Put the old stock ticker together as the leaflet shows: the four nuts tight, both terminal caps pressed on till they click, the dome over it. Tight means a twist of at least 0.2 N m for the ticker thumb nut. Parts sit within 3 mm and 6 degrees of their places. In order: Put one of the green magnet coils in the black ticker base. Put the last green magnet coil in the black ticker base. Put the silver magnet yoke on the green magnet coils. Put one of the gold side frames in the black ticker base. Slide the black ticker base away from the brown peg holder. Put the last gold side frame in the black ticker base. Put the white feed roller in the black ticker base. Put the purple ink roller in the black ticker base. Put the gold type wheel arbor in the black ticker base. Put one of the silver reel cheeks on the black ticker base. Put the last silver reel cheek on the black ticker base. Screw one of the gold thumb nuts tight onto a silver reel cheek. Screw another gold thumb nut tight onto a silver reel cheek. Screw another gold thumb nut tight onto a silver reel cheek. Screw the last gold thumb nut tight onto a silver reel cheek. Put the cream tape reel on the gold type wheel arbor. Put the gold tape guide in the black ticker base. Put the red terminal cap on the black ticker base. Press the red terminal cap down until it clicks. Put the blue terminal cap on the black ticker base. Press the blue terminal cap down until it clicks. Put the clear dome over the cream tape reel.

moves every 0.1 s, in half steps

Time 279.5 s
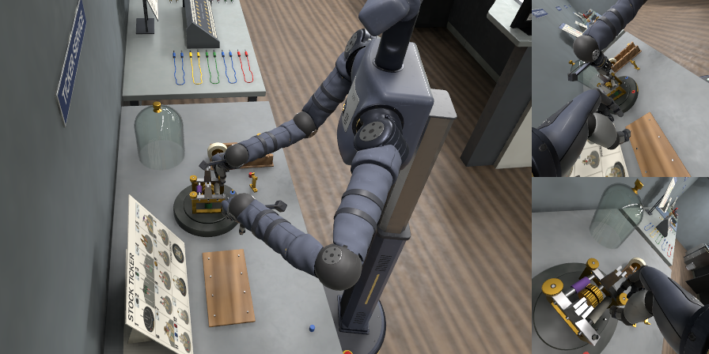C544 R476793549500600500458500591016t516526625i516571626m506544574r490540566l478539559e549750580 L496765476500600500517500401015t515475624i515432626m506457574r490460566l479461560e547694394

R538500536t499500500
R500500532i500494499
R461500516i500499499
R453502484
R465500462
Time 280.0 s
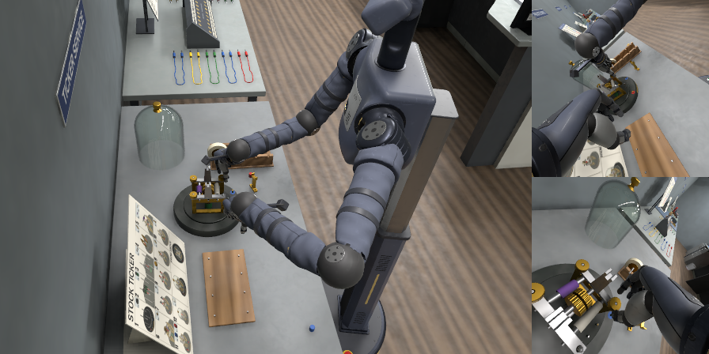C544 R476793554500600500458501591019t509521625i515567625m506544574r490540566l478539559e548750582 L497765476499600500517500401015t515475624i515432626m506457574r490460566l479461560e547694394

R500500468t507506499e490496480
R537500485t503502499
R548500517t501500500
R541500537t499499500i499497500
R524500527i499494500
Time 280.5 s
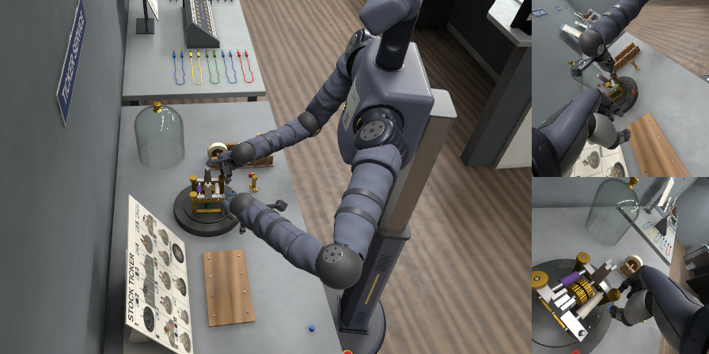C544 R481793553500600500458500591015t516526624i515569625m506544574r490540566l478539559e552752584 L496765476500600500517500401015t515475624i515432626m506457574r490460566l479461560e547694394

R506500510i500498500
hold
hold
R474500506
R454498508i500501500
